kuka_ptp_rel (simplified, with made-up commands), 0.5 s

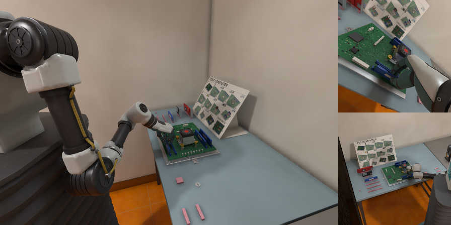R joints -13 9 113 -29 -84 68, 325 -372 61, 2 -6 -100, 42 -91 7, 2, tips 14 38 124, 23 55 125, 6 55 125, -11 43 56, -22 42 51. Torso joints 424. Base. Camera -312 -517 510, 90 17 -41, 17 -98 -6

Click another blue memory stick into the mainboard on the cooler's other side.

PTP_REL {A1 0.01, A2 0.24, A3 0.54, A4 0.23, A5 -0.54, A6 -0.19}
GRIP(8.7)
SET_thumb({thumb_x -2.1, thumb_y -19.6, thumb_z 5.9})
SET_index({index_x 1.7, index_y 12.8, index_z 3.9})
SET_middle({middle_x 0.4, middle_y 12.0, middle_z 3.8})
